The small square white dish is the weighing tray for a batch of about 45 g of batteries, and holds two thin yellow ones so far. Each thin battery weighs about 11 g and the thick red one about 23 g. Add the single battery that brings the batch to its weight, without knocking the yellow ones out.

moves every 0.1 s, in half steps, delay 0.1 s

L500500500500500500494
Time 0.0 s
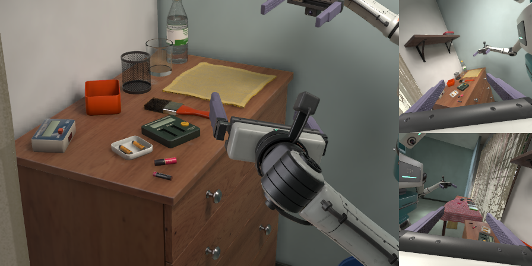C526 R553610628449507414414494551128e645637648 L524608495491507599598520507128e590648424

L499504504497498506500
L495508511492498514489
L488514524489496523500
L482524539485496530495
L480530547482496533500
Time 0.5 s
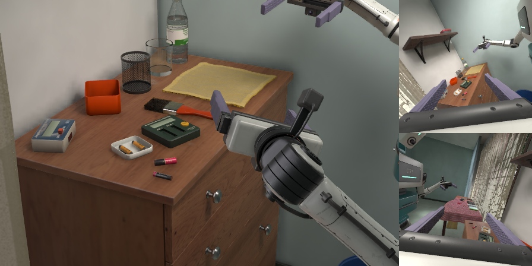C526 R553610628449507414414494551128e645637648 L521611500487513598593536507112e588649425

L478528549482498533494
L478526549482500533500
L480526550480502533495
L480526550478502532500
L480526550479504530494
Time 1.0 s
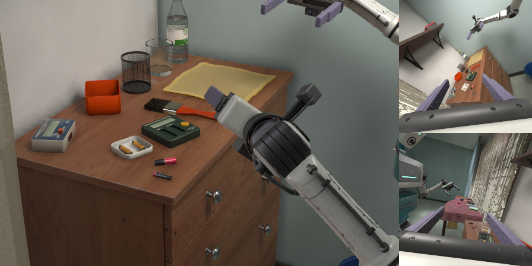C526 R553610628449507414414494551128e645637648 L515619514482526595577564497101e581648425

L480526550479506530500
L480526550477506530495
L481526549475506529500
L481526549475508526495
L480526550474508525500
